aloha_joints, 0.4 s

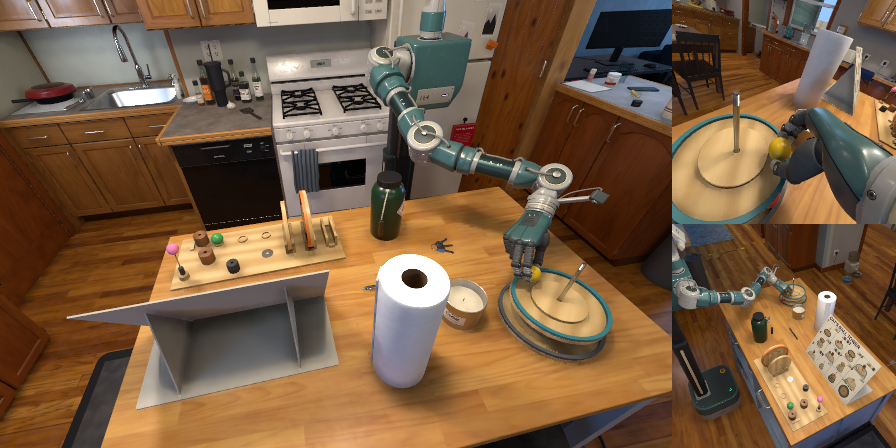R joints 65 -3 -69 47 4 -90 122, 743 -11 109, 44 -3 -90, 34 -92 19, 31, tips 15 23 124, 23 71 125, 6 68 125, -10 43 56, -22 41 51. Torso joints 816. Base. Camera 1121 -534 667, -76 14 -64, 21 98 -4
[1.140, -0.047, -1.203, 0.821, 0.071, -1.578, 2.134, 0.33, 0.015, 0.023, 0.124, 0.023, 0.071, 0.125, 0.006, 0.068, 0.125, -0.010, 0.043, 0.056, -0.022, 0.041, 0.051, 0.816, 0.000, 0.000, 0.000]

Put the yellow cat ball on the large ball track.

[1.141, -0.043, -1.275, 0.801, 0.122, -1.549, 2.182, 0.17, 0.016, 0.033, 0.122, 0.023, 0.067, 0.124, 0.006, 0.062, 0.123, -0.010, 0.043, 0.056, -0.021, 0.041, 0.051, 0.817, 0.000, 0.000, 0.000]
